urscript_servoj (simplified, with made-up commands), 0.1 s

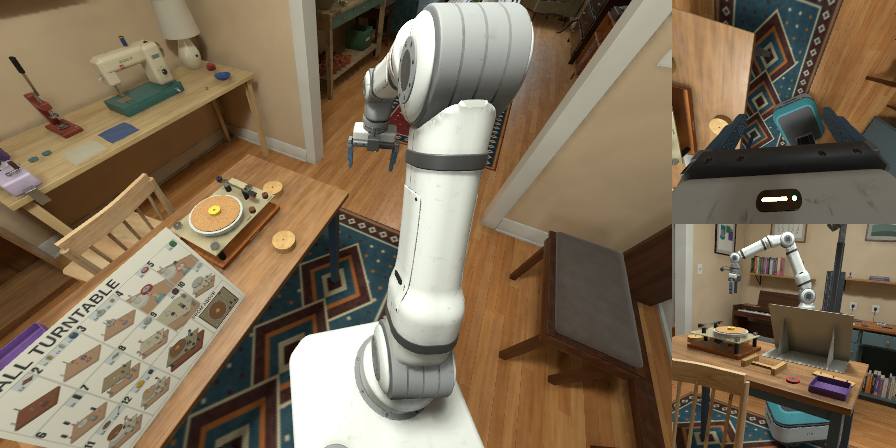R joints 8 21 99 0 60 11, 576 -84 1069, 0 0 -100, -33 -94 0, 110. Torso joints 518. Base. Head -11 51. Camera 1 126 1546, 61 -11 -78, -18 -98 -1
servoj([0.1449, 0.3738, 1.7268, -0.0074, 1.0407, 0.1982])
rq_move(0)
set_torso([0.518])
set_base([0.000, 0.000, 0.0000])
set_head([-0.1834, 0.8981])

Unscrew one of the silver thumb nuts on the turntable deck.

servoj([0.1388, 0.3794, 1.7194, -0.0106, 1.0439, 0.2064])
set_base([-0.037, -0.004, 0.1031])
